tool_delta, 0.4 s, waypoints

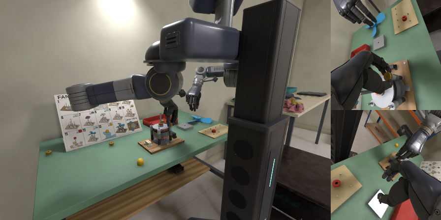R 178 236 923, 0 100 0, -55 0 -84, 40, tips 15 19 124, 24 74 125, 6 74 125, -10 41 66, -21 39 59. L 22 273 760, -11 99 -6, -51 -10 -85, 16, tips 16 -29 124, 24 -59 125, 6 -61 125, -10 -40 64, -21 -39 57. Base. Camera 388, 0 26 97, 100 2 0

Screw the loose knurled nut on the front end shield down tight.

R500500500500500499499t500501500i500500500m500500500r500500498l501500500 L500500500504491581485t501480494i498509497m499509496r500500495l501499497 B500500500
